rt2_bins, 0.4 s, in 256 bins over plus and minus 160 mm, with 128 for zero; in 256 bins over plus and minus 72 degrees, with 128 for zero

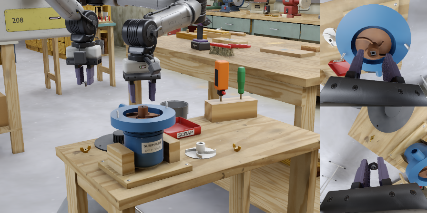R 310 62 232, 0 0 -100, 64 77 0, 19. L 528 136 215, 1 0 -100, -34 -94 0, 42. Base. Camera 1582 -454 526, -82 50 -27, 53 85 -2

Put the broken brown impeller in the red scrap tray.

0 128 128 128 128 128 128 255 128 129 106 128 128 128 141 128 128 128
